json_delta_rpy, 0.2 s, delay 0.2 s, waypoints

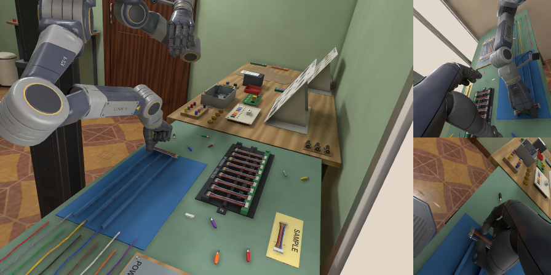R 264 -80 20, 0 2 -100, 7 100 2, 3, tips 18 33 107, 19 58 108, 7 45 63, -10 43 56, -22 42 51. L 289 22 317, 4 -25 -97, -17 95 -26, 96, tips 15 12 123, 21 -106 124, 4 -106 125, -13 -107 122, -28 -104 102. Base. Camera 487 -895 490, -6 90 -44, 98 12 12

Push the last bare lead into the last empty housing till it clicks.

{"right": {"position": {"x": 0.2, "y": 0.4, "z": 10.6}, "rotation": {"roll": 0.2, "pitch": 0.3, "yaw": 0.0}, "grip": 0.00, "thumb": {"thumb_x": 0.0, "thumb_y": 4.0, "thumb_z": -2.0}, "index": {"index_x": 0.7, "index_y": -4.0, "index_z": -2.0}, "middle": {"middle_x": 0.0, "middle_y": -0.2, "middle_z": 0.5}, "ring": {"ring_x": -0.4, "ring_y": 0.5, "ring_z": 0.1}, "little": {"little_x": 0.4, "little_y": 0.0, "little_z": -0.1}}, "left": {"position": {"x": -0.2, "y": -0.5, "z": 0.0}, "rotation": {"roll": 0.0, "pitch": 0.0, "yaw": -0.7}}, "base": {"forward": -0.3, "left": 0.0, "turn_left": 0.0}}
